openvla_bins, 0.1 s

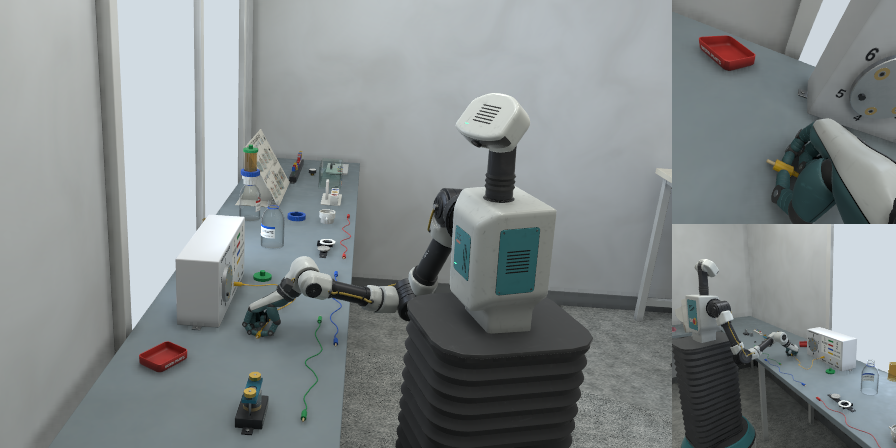R -212 313 1866, -12 99 3, -97 -12 19, 0, tips 18 36 105, 19 56 107, 7 45 63, -10 43 56, -22 42 51. Base. Camera 896, 5 -95 -32

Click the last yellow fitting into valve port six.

128 126 128 128 128 128 0 128 128 128 128 128 128 128 128 128 128 128 128 128 128 128 128 128 128
